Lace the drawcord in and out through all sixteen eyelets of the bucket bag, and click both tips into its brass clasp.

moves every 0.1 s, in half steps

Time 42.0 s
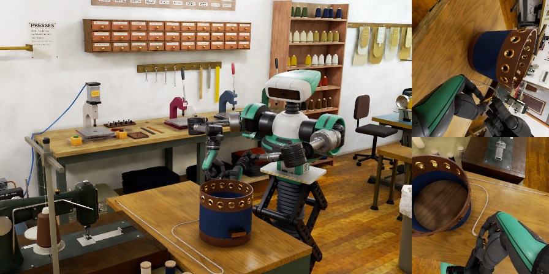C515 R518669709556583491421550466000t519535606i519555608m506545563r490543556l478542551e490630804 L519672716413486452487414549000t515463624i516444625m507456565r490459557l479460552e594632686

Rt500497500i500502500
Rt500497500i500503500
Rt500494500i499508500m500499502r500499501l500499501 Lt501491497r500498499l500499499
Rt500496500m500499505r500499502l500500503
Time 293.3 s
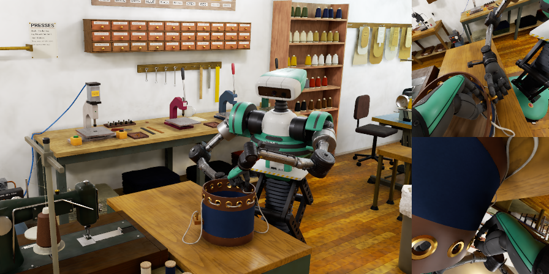C515 R548670688539438432548577457000t515537624i516558626m507543574r490540566l479539560e495674813 L544669681532594516575486435000t515462624i516443625m507455562r490458556l478458551e621639680

Rt501511496i502488495m500500497l501500497
Rr500500497l501500497
Rt501511496i502489496m500500497r500500497l501500497
Rm500500497r500500497
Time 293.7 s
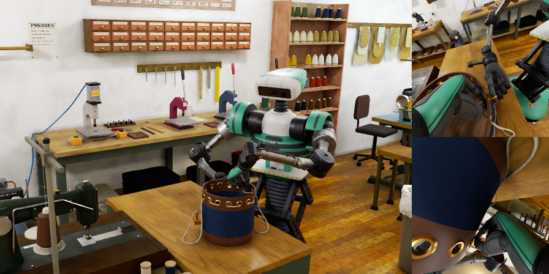C515 R548670688539438432548577457000t515538624i516557625m507543571r490540562l479539556e495674813 L544669681532594516575486435000t515462624i516443625m507455562r490458556l478458551e621639680

Rm500500497r500500497l500500498
Rm500500497r500500497l500500498 Lt501493498i501507498
Lt500498499i500502499
Rm500500497r500501497l500501498 Lt500501500i500499500
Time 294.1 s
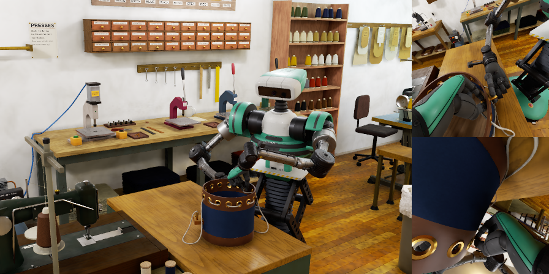C515 R548670688539438432548577457000t516538624i517557625m507543567r490539559l479539554e495674813 L544669681532594516575486435000t515463624i516443625m507455562r490458556l478458551e621639680

Lt500502500i500499500
Rm500500497l500501498 Lt500502500i500498500
Lt500502500
Rm500501498r500501499l500501499
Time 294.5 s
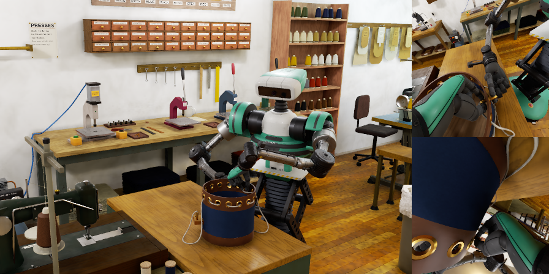C515 R548670688539438432548577457000t515538624i517557625m507543564r490540557l478541552e495674813 L544669681532594516575486435003t515465624i516441625m507455562r490458556l478458551e621639680

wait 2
Rm500501499r499502499
L500498500
R507498508 L498494499
R512496517 L495492496
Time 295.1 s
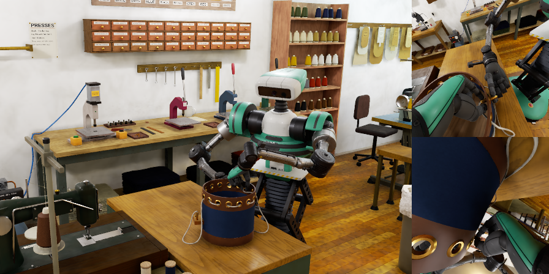C515 R549670689539438432548577457000t515538624i517557625m507545562r490543556l478541551e495673814 L543668681532594516575486435004t515466624i516440625m507455562r490458556l478458551e620639680

R517496520 L492490494
R519496522 L492490494t500501500i499499500m500500502r500502503l500501503
R516494522 L492488494m500501507r500502506
R514494521 L494486495m500501505r500501505l501503504
